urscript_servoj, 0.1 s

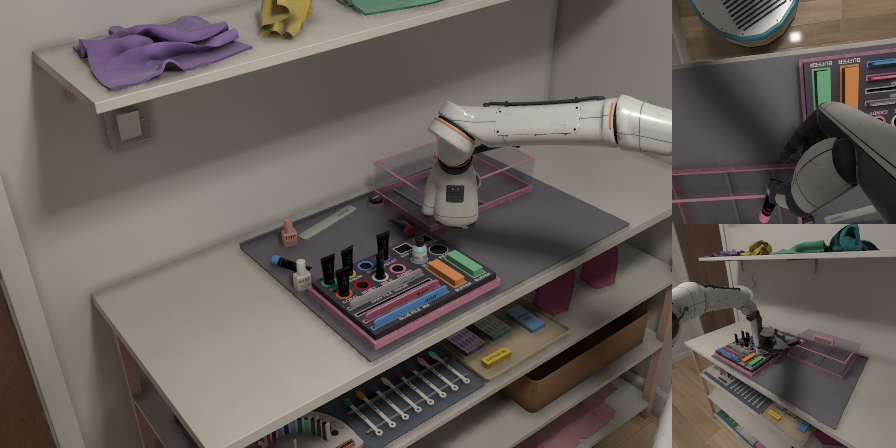R joints -2 18 84 -49 83 -127, 664 -143 120, 34 -82 -47, -17 44 -88, 19, tips 21 38 177, 22 96 178, 9 62 105, -14 57 93, -30 55 85. Torso joints 297. Base. Camera 153 1184 931, 45 -72 -52, -86 -51 -5
servoj([-0.0296, 0.3214, 1.4592, -0.8503, 1.4479, -2.2218])
rq_move(219)
set_thumb([0.021, 0.038, 0.177])
set_index([0.022, 0.096, 0.178])
set_middle([0.009, 0.062, 0.105])
set_ring([-0.014, 0.057, 0.093])
set_little([-0.030, 0.055, 0.085])
set_torso([0.297])
set_base([0.000, 0.000, 0.0000])

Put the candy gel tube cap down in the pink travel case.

servoj([-0.0789, 0.2205, 1.7052, -0.9859, 1.1514, -2.0681])
set_index([0.022, 0.095, 0.178])
set_middle([0.009, 0.062, 0.106])
set_little([-0.030, 0.056, 0.085])
set_base([0.000, 0.000, 0.0001])
